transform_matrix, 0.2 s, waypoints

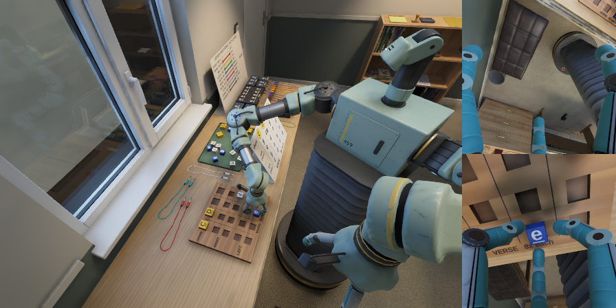R 414 -198 865, 0 -3 -100, -99 17 -1, 43, tips 0 -30 147, 26 14 147, -26 14 147. L 560 210 1351, 0 0 -100, 0 -100 0, 142, tips 0 82 147, 71 -41 147, -71 -41 147. Base. Camera 776 196 1820, -37 -58 -73, -81 59 -6
right matrix: -0.167 -0.986 0.001 0.414 -0.986 0.167 -0.028 -0.198 0.027 -0.006 -1.000 0.865; gripper: 0.043; thumb: 0.000 -0.030 0.147; index: 0.026 0.014 0.147; middle: -0.026 0.014 0.147
left matrix: 1.000 0.000 -0.002 0.560 0.000 -1.000 0.000 0.210 -0.002 0.000 -1.000 1.351; gripper: 0.142; thumb: 0.000 0.082 0.147; index: 0.071 -0.041 0.147; middle: -0.071 -0.041 0.147
base: 0.000 0.000 0.000

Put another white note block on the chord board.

right matrix: -0.176 -0.984 0.000 0.406 -0.984 0.176 -0.028 -0.256 0.028 -0.005 -1.000 0.880; thumb: 0.000 -0.029 0.147; index: 0.026 0.015 0.147
left matrix: 1.000 0.000 -0.001 0.560 0.000 -1.000 0.000 0.210 -0.001 0.000 -1.000 1.352
